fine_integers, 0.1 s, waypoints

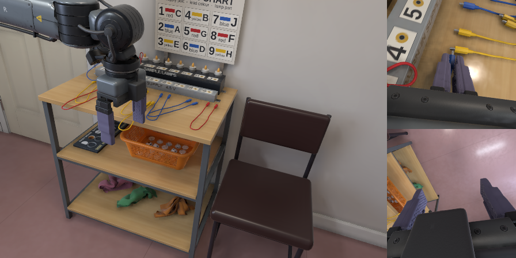R 524 -106 233, 0 0 -100, 0 -100 0, 94. L 106 471 21, 72 19 -67, 26 -96 0, 11. Base. Camera 869 -522 564, -34 78 -52, 89 45 9
52384,-10570,23287,31400,4,5,9400,10627,47105,2105,-27546,-3711,-12243,1053,0,0,0

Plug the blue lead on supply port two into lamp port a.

52389,-10516,23289,31404,3,5,9400,10175,47997,7105,-27624,-3626,-12137,1,-16,0,1
